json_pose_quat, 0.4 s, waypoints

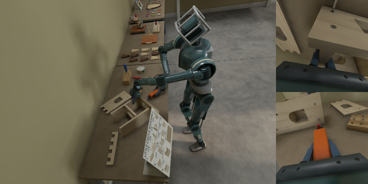R 390 -108 33, 80 41 -44, 46 -89 1, 42. L 622 12 106, 45 23 -86, -46 89 0, 18. Base. Camera 547 1269 1386, 0 -73 -68, -97 16 -17
{"right": {"position": [0.390, -0.108, 0.033], "rotation": [0.122, -0.823, -0.201, -0.516], "gripper": 0.042}, "left": {"position": [0.622, 0.012, 0.106], "rotation": [0.255, -0.228, 0.938, 0.062], "gripper": 0.018}, "base": [0.000, 0.000, 0.000]}

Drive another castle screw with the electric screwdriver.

{"right": {"position": [0.398, -0.106, 0.035], "rotation": [0.123, -0.822, -0.197, -0.520], "gripper": 0.032}, "left": {"position": [0.617, 0.007, 0.105], "rotation": [0.251, -0.223, 0.940, 0.059], "gripper": 0.000}}
